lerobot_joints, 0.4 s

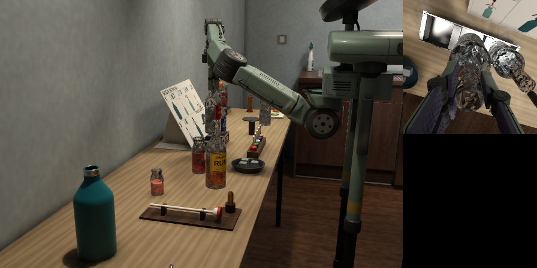R joints -10 119 78 74 -116 -108 -90, 673 -291 292, 0 0 -100, 31 -95 0, 26. Torso joints 613. Base. Camera 257 1450 558, 25 -93 -26, -97 -26 0
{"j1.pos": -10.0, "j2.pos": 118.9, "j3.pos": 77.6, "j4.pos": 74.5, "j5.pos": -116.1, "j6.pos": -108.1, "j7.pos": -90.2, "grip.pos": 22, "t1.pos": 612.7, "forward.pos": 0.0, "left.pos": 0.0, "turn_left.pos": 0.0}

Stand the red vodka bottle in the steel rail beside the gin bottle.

{"j1.pos": -11.1, "j2.pos": 117.0, "j3.pos": 77.8, "j4.pos": 77.9, "j5.pos": -115.1, "j6.pos": -106.2, "j7.pos": -91.6, "grip.pos": 0, "t1.pos": 612.9, "forward.pos": 0.1, "left.pos": -0.1, "turn_left.pos": 0.0}
